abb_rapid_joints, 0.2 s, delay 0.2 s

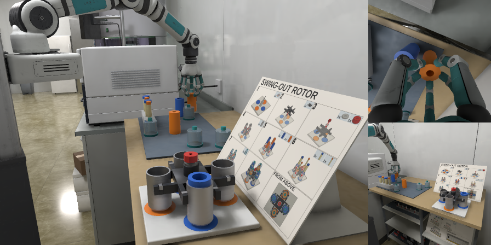R joints -11 68 54 0 59 66, 756 142 122, 0 0 -100, 57 -82 0, 40, tips 0 -27 146, 27 -9 146, 17 24 146, -16 23 146, -26 -9 146. Torso joints 839. Base. Camera -87 -1059 376, 53 80 -27, 83 -56 -3
MoveAbsJ [-11.4,67.8,53.6,0.0,58.6,66.5], vmax, fine, tool0;
g_MoveTo 40.1;
Set_thumb [0.0,-27.0,145.8];
Set_index [27.3,-9.2,146.0];
Set_middle [16.8,23.5,145.7];
Set_ring [-16.4,22.9,146.2];
Set_little [-25.8,-8.7,145.6];
Set_torso [839.2];
Set_base [0.0,0.0,0.0];

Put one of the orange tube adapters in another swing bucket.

MoveAbsJ [-9.6,55.6,65.8,0.0,58.5,64.1], vmax, fine, tool0;
g_MoveTo 25.3;
Set_thumb [0.0,-12.6,138.5];
Set_index [5.8,-1.5,134.7];
Set_middle [4.9,6.4,135.8];
Set_ring [-2.4,3.0,134.2];
Set_little [-6.7,-0.8,135.6];
